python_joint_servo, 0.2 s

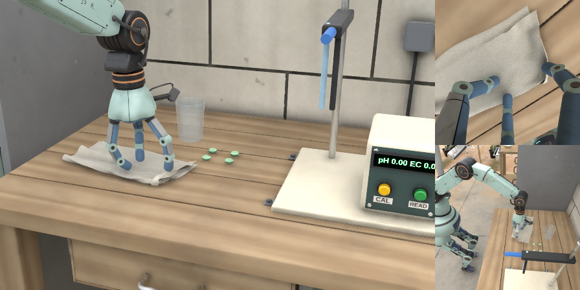R joints 13 39 71 -2 60 148, 578 -147 29, 0 -6 -100, -94 -35 2, 60, tips 0 -23 147, 59 34 146, -20 12 147. Torso joints 232. Camera -298 -609 463, 88 30 -38, 32 -95 0
arm.servo_j([0.220, 0.680, 1.235, -0.026, 1.046, 2.581])
arm.gripper.move(0.060)
arm.move_thumb(0.000, -0.023, 0.147)
arm.move_index(0.059, 0.034, 0.146)
arm.move_middle(-0.020, 0.012, 0.147)
torso.move(0.232)

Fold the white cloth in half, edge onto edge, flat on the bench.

arm.servo_j([0.201, 0.671, 1.197, -0.029, 1.093, 2.581])
arm.gripper.move(0.053)
arm.move_thumb(0.000, -0.022, 0.146)
arm.move_index(0.048, 0.028, 0.146)
arm.move_middle(-0.020, 0.011, 0.147)
